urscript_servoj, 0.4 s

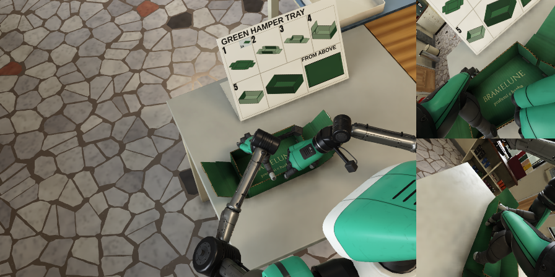R joints 59 39 -60 105 75 -63 -42, 487 -26 52, 21 1 -98, -2 100 1, 49, tips 15 3 125, 16 90 126, 6 44 74, -10 40 66, -21 39 59. L joints 58 22 -50 95 31 -93 48, 557 65 63, -20 0 -98, -98 -1 20, 96, tips 15 36 107, 21 -131 106, 4 -131 108, -12 -131 105, -30 -124 85. Torso joints 202. Base. Camera -138 341 1327, 55 -10 -83, -35 -93 -12
servoj([1.0325, 0.6783, -1.0402, 1.8253, 1.3080, -1.0914, -0.7412]) # right
rq_move(125) # right
set_thumb([0.015, 0.003, 0.125]) # right
set_index([0.016, 0.090, 0.126]) # right
set_middle([0.006, 0.044, 0.074]) # right
set_ring([-0.010, 0.040, 0.066]) # right
set_little([-0.021, 0.039, 0.059]) # right
servoj([1.0117, 0.3910, -0.8759, 1.6566, 0.5401, -1.6258, 0.8396]) # left
rq_move(0) # left
set_thumb([0.015, 0.036, 0.107]) # left
set_index([0.021, -0.131, 0.106]) # left
set_middle([0.004, -0.131, 0.108]) # left
set_ring([-0.012, -0.131, 0.105]) # left
set_little([-0.030, -0.124, 0.085]) # left
set_torso([0.202])
set_base([0.000, 0.000, 0.0000])

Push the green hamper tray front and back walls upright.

servoj([1.0357, 0.6727, -1.0402, 1.8150, 1.3043, -1.0912, -0.7411]) # right
rq_move(124) # right
set_index([0.015, 0.091, 0.125]) # right
servoj([0.9331, 0.4549, -0.9193, 1.7772, 0.3828, -1.5070, 0.9126]) # left
set_thumb([0.015, 0.036, 0.106]) # left
set_index([0.022, -0.127, 0.109]) # left
set_middle([0.004, -0.130, 0.109]) # left
set_little([-0.030, -0.125, 0.083]) # left
set_base([0.000, 0.000, -0.0004])
